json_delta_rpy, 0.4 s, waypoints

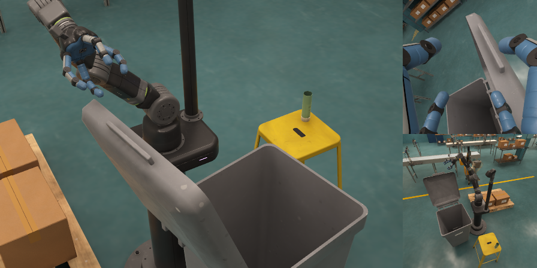R 436 -304 1458, 90 19 -40, -37 -18 -91, 97, tips 0 -57 147, 57 0 147, 0 57 147, -57 0 146. Camera 1562 -626 2183, -70 36 -62, 48 88 -4

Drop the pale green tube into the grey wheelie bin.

{"arm": {"position": {"x": -12.9, "y": 169.9, "z": -25.5}, "rotation": {"roll": -13.6, "pitch": 10.1, "yaw": 9.7}, "thumb": {"thumb_x": 0.0, "thumb_y": -0.1, "thumb_z": 0.4}, "index": {"index_x": 0.3, "index_y": 0.0, "index_z": 0.0}, "middle": {"middle_x": 0.1, "middle_y": 0.0, "middle_z": 0.0}, "ring": {"ring_x": -0.4, "ring_y": 0.4, "ring_z": 0.0}}}
